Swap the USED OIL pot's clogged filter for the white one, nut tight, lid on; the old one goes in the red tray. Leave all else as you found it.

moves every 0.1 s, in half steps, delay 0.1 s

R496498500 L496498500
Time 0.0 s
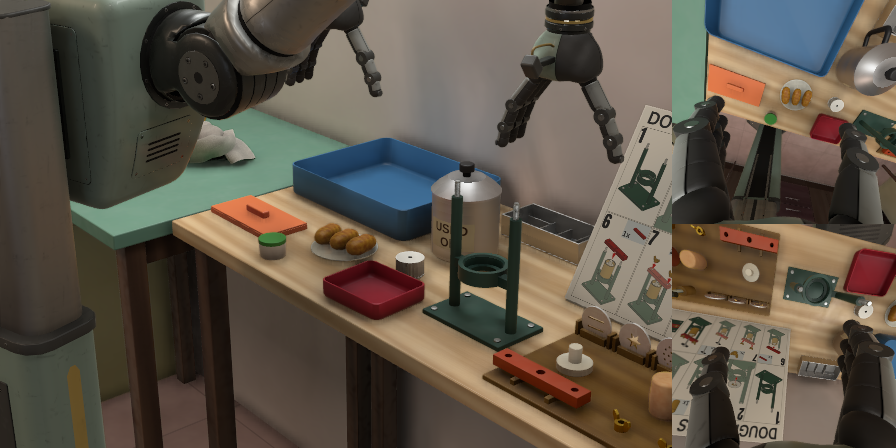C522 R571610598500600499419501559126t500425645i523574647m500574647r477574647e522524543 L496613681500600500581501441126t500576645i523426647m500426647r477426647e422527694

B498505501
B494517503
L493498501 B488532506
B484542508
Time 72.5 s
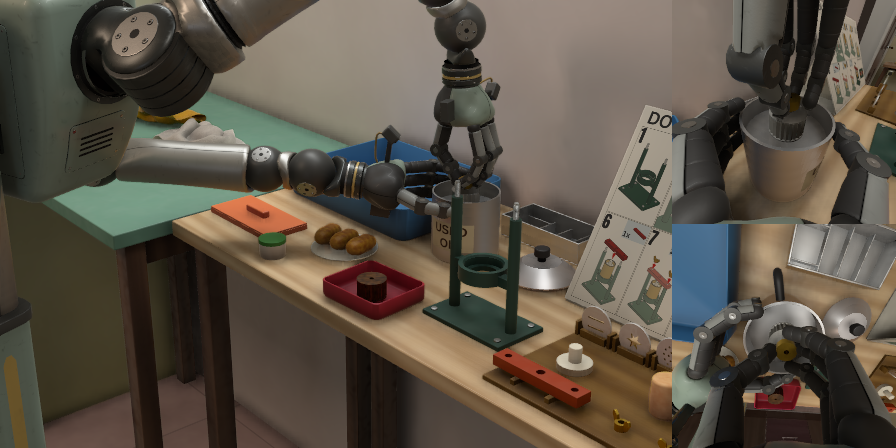C522 R547646663505600494561492421018t500484645i523507644m500520647r477506644e518540603 L544655662598512483483500401102t500563644i523448646m500444646r477445646e396644684

R502500496500622500500 Lm500502501
R502500496500622500500
R502500496500618500500e514530499
R500498496499616502500
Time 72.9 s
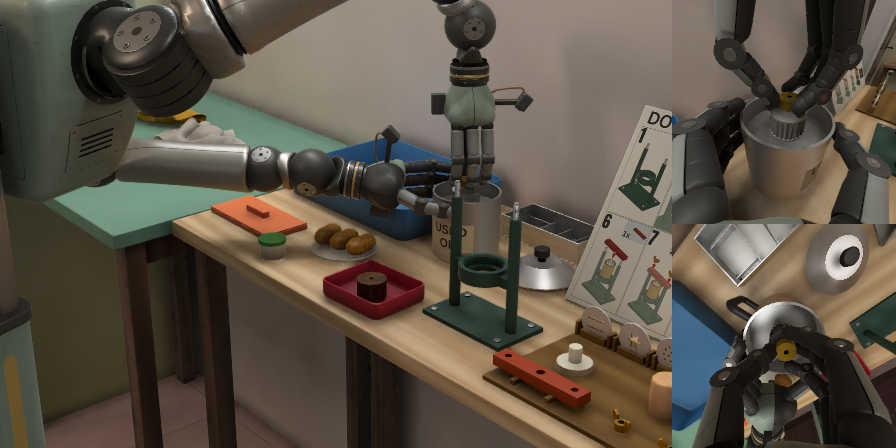C522 R547646663500600493486493401018t500484645i523507644m500520647r477506644e521546603 L544655662598512483483500402102t500563644i523448646m500444647r477445646e396644684

R498500495499618502500e508516493
R498500495500618500500e503504490
R496498495500618500500
R496498495500618500500
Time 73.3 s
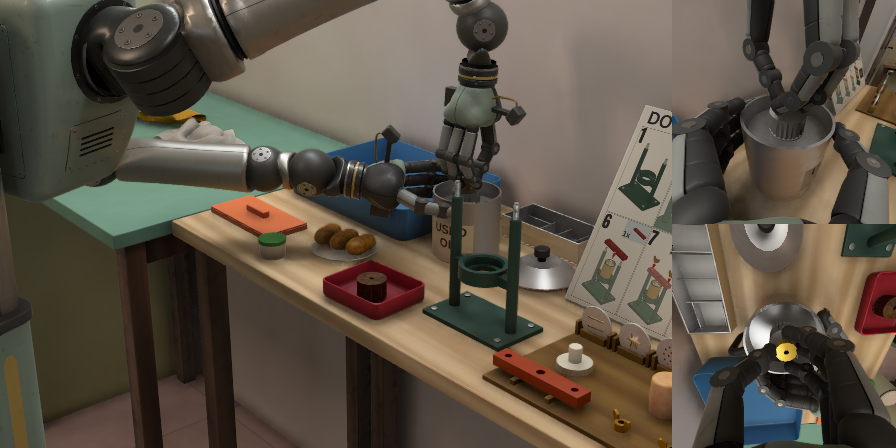C522 R548646662494600496415493447018t500484645i523507644m500520647r477506644e523548599 L543655662598512483483500402101t500563644i523448646m500444647r477445646e396644684

R496500495500618500500e508512477
R496500495500614500500
R495498497500614500500 Lm500501500
R495498497502614501500e506512476
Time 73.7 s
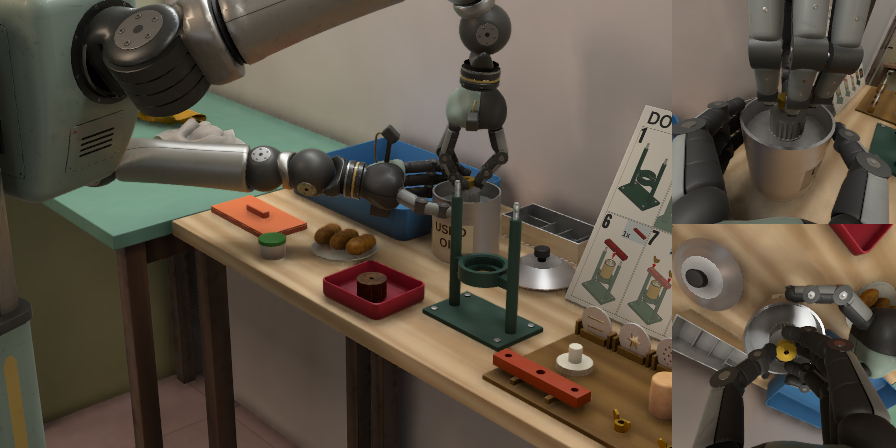C522 R547646662494600502405493531018t500484645i523507644m500520647r477506644e525551593 L543655662598512483483500402101t500563644i523448646m500444647r477445646e396644684

R495498497502616501500
R494498499499618502500
R493498501499616502500e503506490
R493498501500614500500
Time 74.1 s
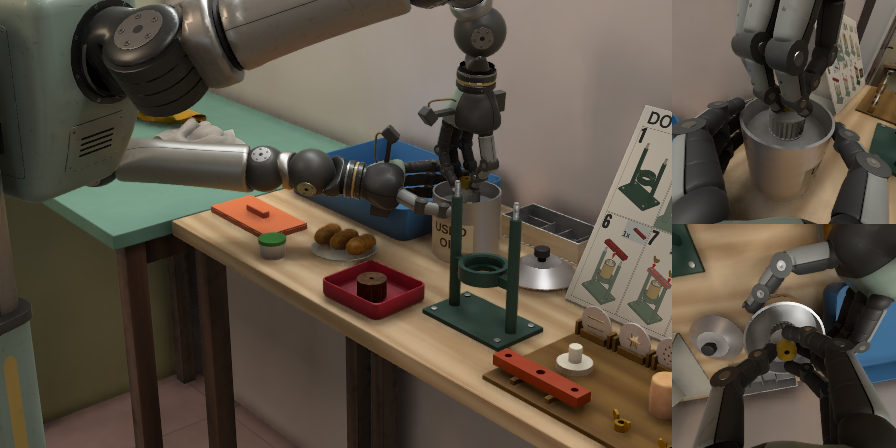C522 R547646662498600507473493596018t500484645i523507644m500520647r477506644e525553588 L544655662598512483483500401102t500563645i523448646m500444647r477445646e396644684

R493498501500612500500e499500497
R493498501502614501500e497492505
R495498502500616500500
R495498502500616500500e496488520
